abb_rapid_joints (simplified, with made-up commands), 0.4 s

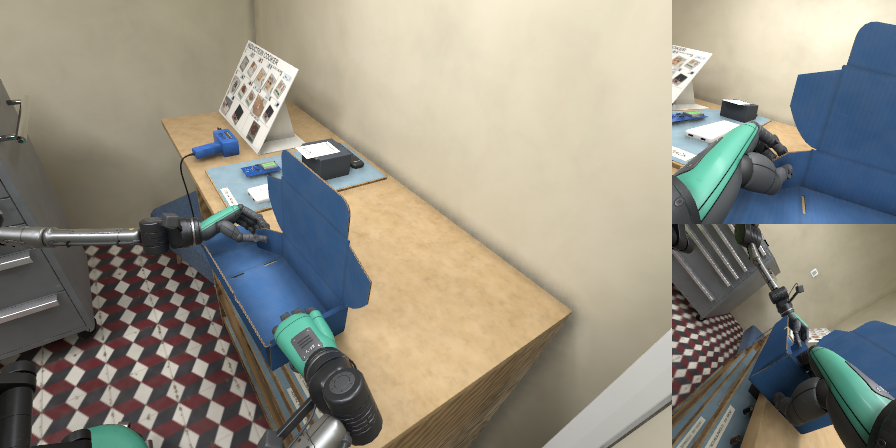R joints 41 30 -27 75 98 -75 -94, 549 -120 830, 24 42 -88, -16 91 39, 12, tips 15 36 122, 20 62 124, 4 63 123, -13 63 121, -28 65 109. L joints 13 29 -25 99 -42 -19 123, 608 152 848, 68 -58 -44, -73 -54 -42, 0, tips 15 -42 122, 20 -56 124, 2 -50 124, -13 -50 122, -28 -53 109. Torso joints 241. Base. Camera 394 -428 1366, 45 65 -61, 85 -52 7
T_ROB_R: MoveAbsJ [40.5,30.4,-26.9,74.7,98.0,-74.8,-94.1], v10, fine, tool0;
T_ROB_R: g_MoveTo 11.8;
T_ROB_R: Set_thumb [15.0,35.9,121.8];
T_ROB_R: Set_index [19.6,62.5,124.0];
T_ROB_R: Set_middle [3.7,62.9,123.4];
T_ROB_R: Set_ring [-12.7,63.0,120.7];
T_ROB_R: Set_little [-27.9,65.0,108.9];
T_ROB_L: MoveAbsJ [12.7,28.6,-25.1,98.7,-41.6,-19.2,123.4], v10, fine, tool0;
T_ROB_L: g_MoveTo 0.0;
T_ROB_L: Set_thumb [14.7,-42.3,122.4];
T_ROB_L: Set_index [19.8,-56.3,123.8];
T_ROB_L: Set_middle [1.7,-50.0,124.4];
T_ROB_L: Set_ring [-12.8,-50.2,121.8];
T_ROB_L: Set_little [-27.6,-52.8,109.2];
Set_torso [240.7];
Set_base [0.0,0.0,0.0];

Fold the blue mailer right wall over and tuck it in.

T_ROB_R: MoveAbsJ [41.5,32.2,-30.4,80.5,90.4,-72.0,-85.6], v60, fine, tool0;
T_ROB_R: g_MoveTo 0.0;
T_ROB_R: Set_thumb [18.6,65.2,108.0];
T_ROB_R: Set_index [19.7,43.1,116.0];
T_ROB_R: Set_middle [4.4,55.4,120.5];
T_ROB_R: Set_ring [-12.4,58.9,119.4];
T_ROB_R: Set_little [-27.1,62.2,108.7];
T_ROB_L: MoveAbsJ [12.7,28.4,-25.0,98.6,-41.8,-19.0,123.4], v10, fine, tool0;
T_ROB_L: Set_thumb [11.0,-69.4,107.6];
T_ROB_L: Set_index [19.7,-33.6,111.9];
T_ROB_L: Set_middle [5.0,-38.9,118.1];
T_ROB_L: Set_little [-27.6,-52.7,109.2];
